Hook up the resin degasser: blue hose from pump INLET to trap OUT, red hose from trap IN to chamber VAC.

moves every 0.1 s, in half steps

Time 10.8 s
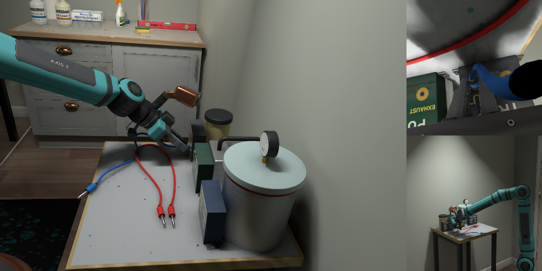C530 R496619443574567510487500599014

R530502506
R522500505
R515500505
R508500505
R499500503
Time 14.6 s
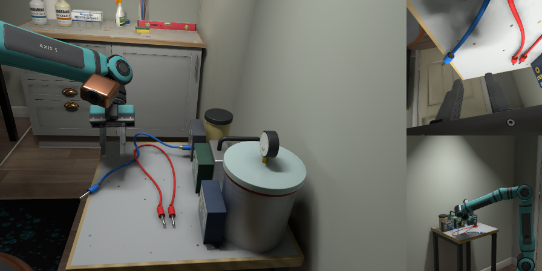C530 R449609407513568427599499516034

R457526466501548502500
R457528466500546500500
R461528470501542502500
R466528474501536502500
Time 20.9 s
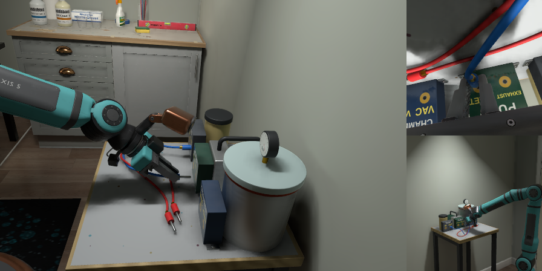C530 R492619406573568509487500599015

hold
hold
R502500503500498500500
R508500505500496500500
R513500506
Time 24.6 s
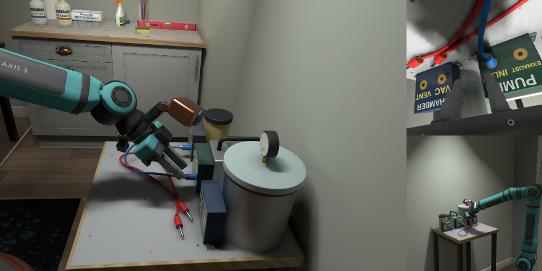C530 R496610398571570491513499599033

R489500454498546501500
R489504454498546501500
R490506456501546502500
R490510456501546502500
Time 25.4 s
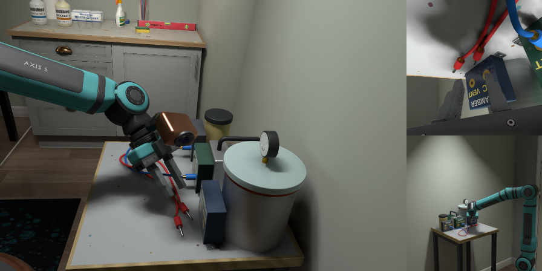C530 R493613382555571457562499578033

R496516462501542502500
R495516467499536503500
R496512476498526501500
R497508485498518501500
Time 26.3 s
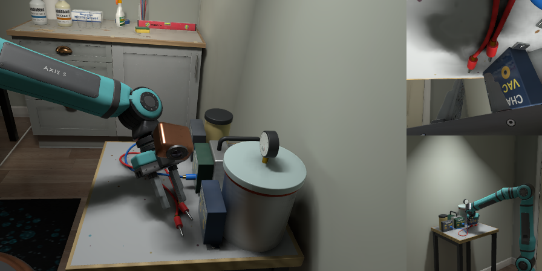C530 R493616376543572445579500562033

R506516491
R510532486
R512540485
R511542488
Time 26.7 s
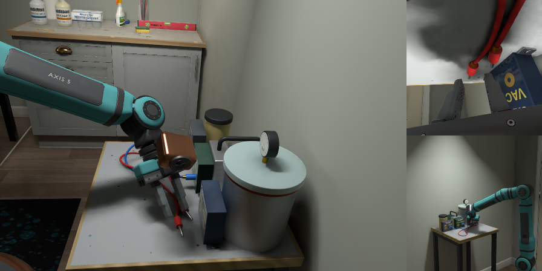C530 R495621373543572445579500562033

R506538491500502500500
R502528496
R500520500
hold
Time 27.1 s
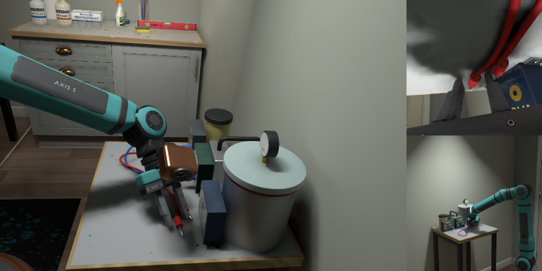C530 R496626372543572445579500561033

hold
hold
hold
R498500501500500500467
hold
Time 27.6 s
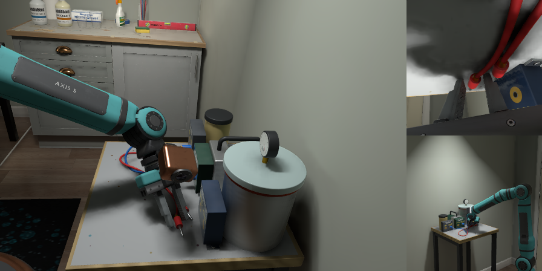C530 R496626372543572445579500561019

hold
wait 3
R497496502
R497488502500498500500
R495478503500494500500
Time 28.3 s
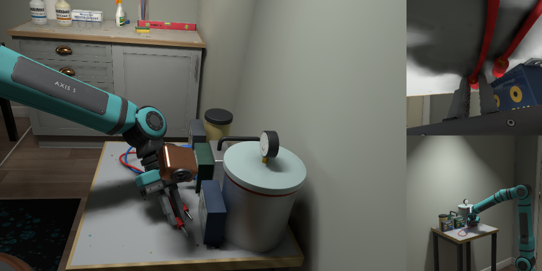C530 R496626372543572445579500561014

R491466504500486500500
R486464504499478498500
R483466504499470498500
R482474505500462500500
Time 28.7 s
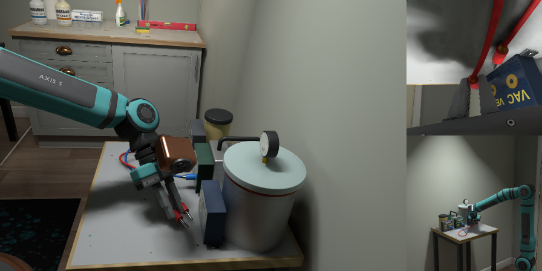C530 R494620373548572450572500570014

R483482506500456500500
R485488510500452500500
R487494509502452499500
R489498509502452499500
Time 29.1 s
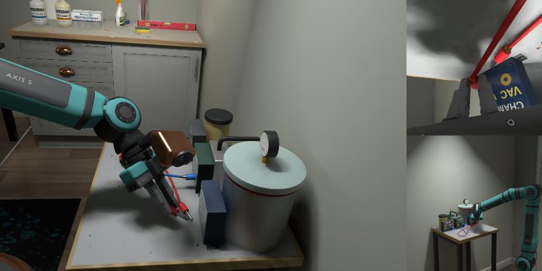C530 R492618374560572464551500586014

R489500509502452499500
R492500510500452500500
R494502509500452500500
R498502511500452500500
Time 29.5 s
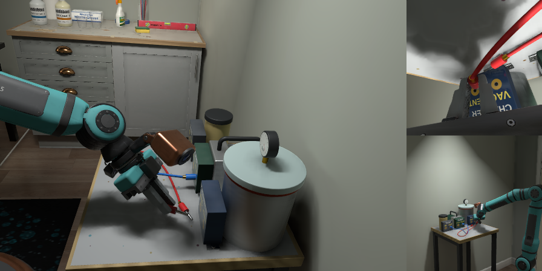C530 R490618375567572483524500597014

R500504512500452500500
R506504513500454500500
R512504511500460500500
R518504510502468499500
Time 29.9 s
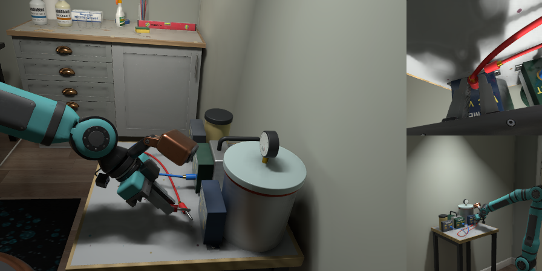C530 R491619376569572501498500600014

R520504509502478499500
R515502509
R509502506499494498500
hold
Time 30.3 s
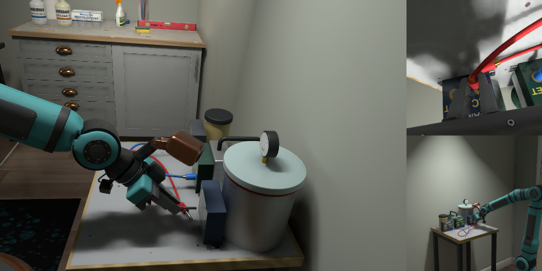C530 R494619377569572509488499599014

hold
hold
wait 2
R499500506499494503500
R503500508499490503500
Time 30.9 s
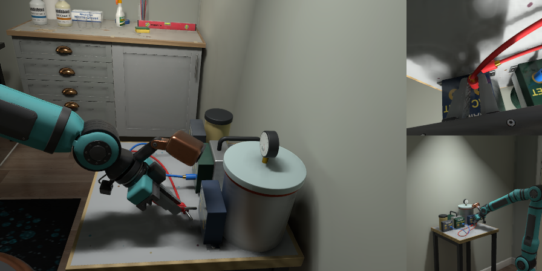C530 R495620377569572509487500599014

R510500508
R514500507
R519500507
R519498507
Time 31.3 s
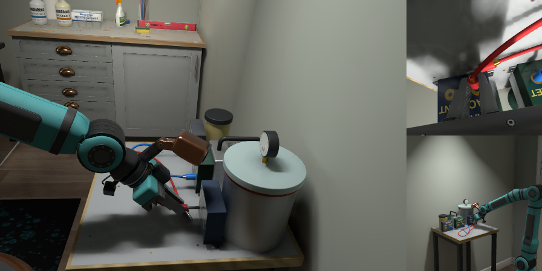C530 R497620378568573512483500599014

R520498506
R523500506
R523500506
R526500507
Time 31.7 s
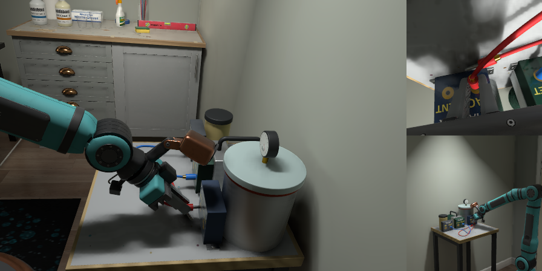C530 R500620378567573512483500599014

R529500507
R528500506
R532500508
R534500509
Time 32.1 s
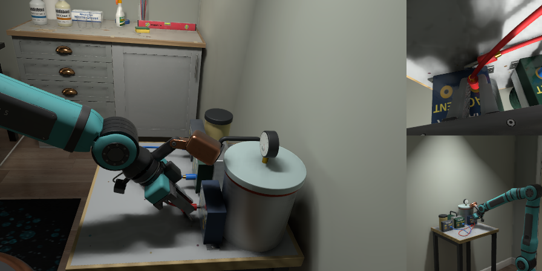C530 R502619379566575511483500599014

R534502509
R529502507
R526502507
R523500506
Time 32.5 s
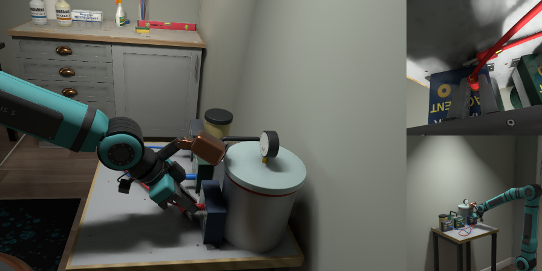C530 R504619379566575511483500599014

R516500506
R508500505
R501500504
R495500503
R495500503
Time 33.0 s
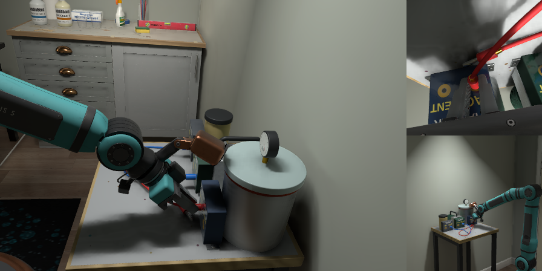C530 R504619379567574511483500599014

hold
hold
R498500504501500497520
R499498503
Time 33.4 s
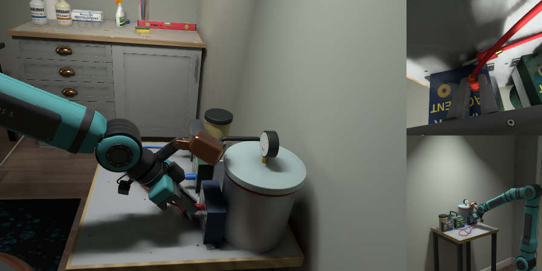C530 R504620379567573511483500599023

R492488503
R482478502500502500500
R471466507500512500500
R469462511499526498500
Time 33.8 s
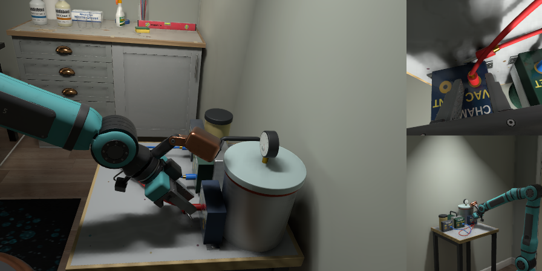C530 R502617379568573511485499599034

R472468516498536497500
R478480517499542496500
R483490518499546496500
R486494519498548494500
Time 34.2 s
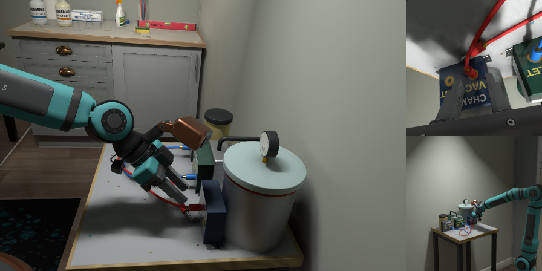C530 R498612381570571495508500600034

R487496520498548494500
R488498522498548494500
R490502521498548494500
R489504519497548495500
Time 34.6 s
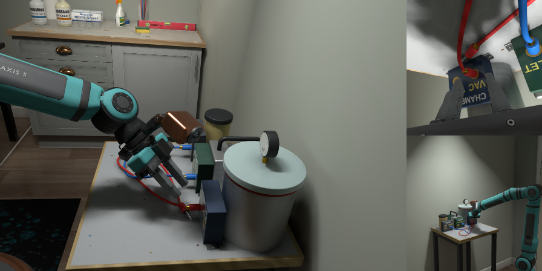C530 R496612384568569474536500593034

R489506519496548498500
R490506521496548498500
R490508521496548498500
R491512520496548498500
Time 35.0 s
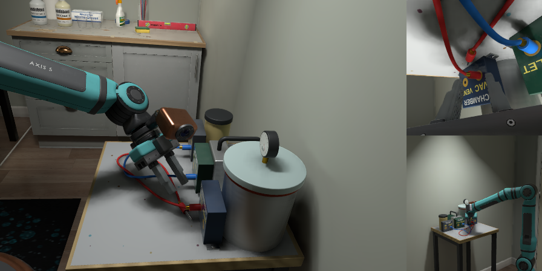C530 R494613387559567455560500580034

R493512519496542498500
R494512516496538498500
R496510512496528498500
R497510509497518499500
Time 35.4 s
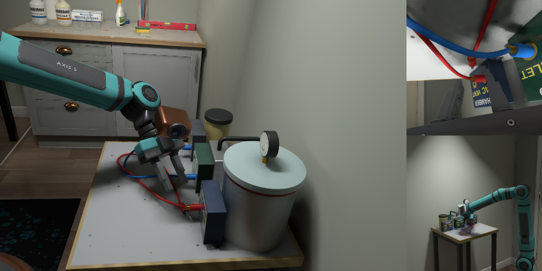C530 R493615390548565441577500563034

R499504506500510500500
R498502504500504500500
hold
hold
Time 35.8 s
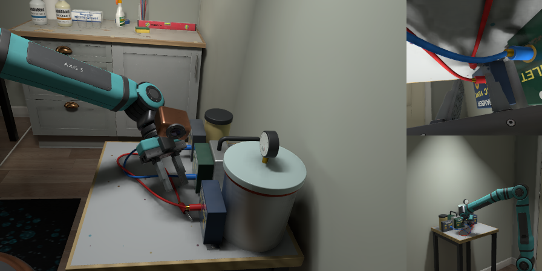C530 R493616390546565439580500560034

hold
R500506500
R503514498503500501500
R509526492504500502500
R513536487505500504500
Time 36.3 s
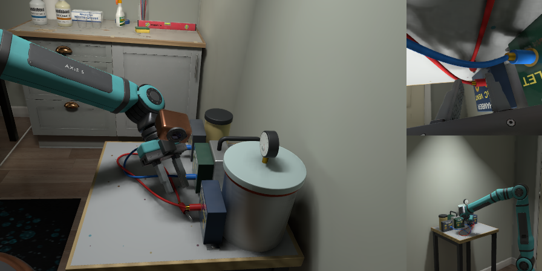C530 R494618390545566440580500560034

R514538481
R516536480
R512528482
R512524485501498502500
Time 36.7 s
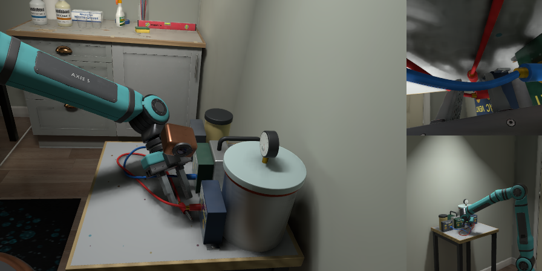C530 R497624386544567441580500560034

R508516490
R506510494
hold
R500502500
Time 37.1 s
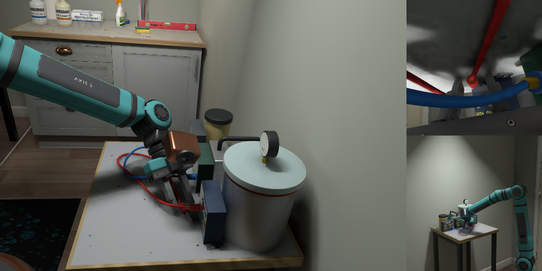C530 R498626385544568441579501561034

hold
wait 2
R498500501499500498466
hold
hold
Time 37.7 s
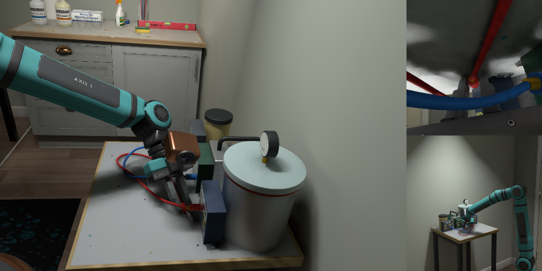C530 R498626385544567441579501561015

hold
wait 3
R495498508
R490492514
R480480525500498500500
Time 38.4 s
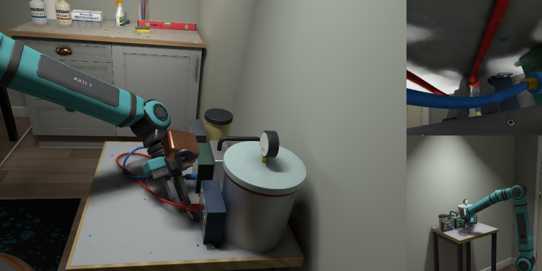C530 R497626386545567441579501561014

R470464534499494498500
R463444546499486498500
R458428556498476497500
R454420573499466498500
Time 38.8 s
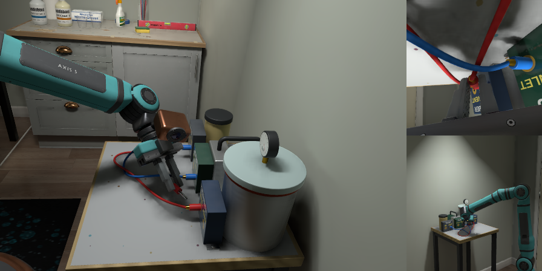C530 R491616393551566445573500568014

R454424587499458498500
R456436598499454498500
R461450604500450500500
R467466607502450499500
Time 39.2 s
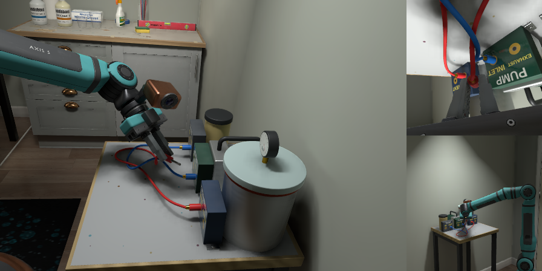C530 R484605409564565460553501585014

R472478607503450501500
R477492608503450501500
R479502607501450502500
R485512608503450501500
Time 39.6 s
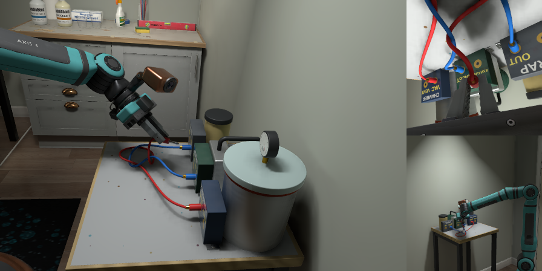C530 R480604427573566480526501597014

R488522610502450499500
R495538613503452501500
R501552612502454499500
R510562596503462501500
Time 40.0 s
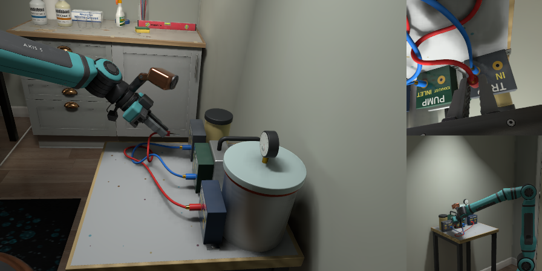C530 R480610446576566501498501600015

R518564575501470502500
R520552549501482502500
R517538530500490500500
R509520513502496499500
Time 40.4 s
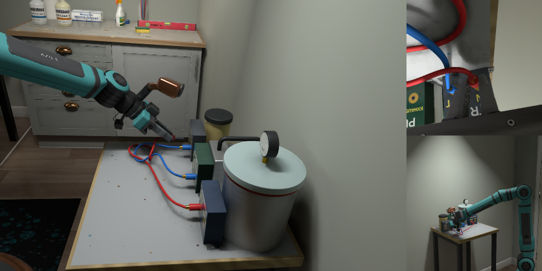C530 R483619454574566510486500599015

hold
R499502503
hold
hold
R507502503
